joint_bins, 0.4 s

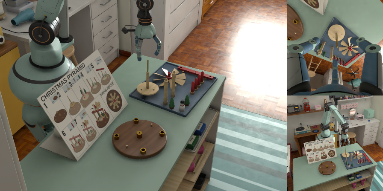R joints -20 14 108 -3 52 -67, 413 151 240, -1 -1 -100, 1 100 -1, 88, tips 0 -52 147, 45 26 147, -45 26 147. Torso joints 300. Base. Camera 1080 -1228 1114, -36 73 -59, 90 44 0

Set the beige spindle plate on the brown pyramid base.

124 135 126 127 124 132 158 128 128 128 128 128 128 128 128 128 128 128 128 128
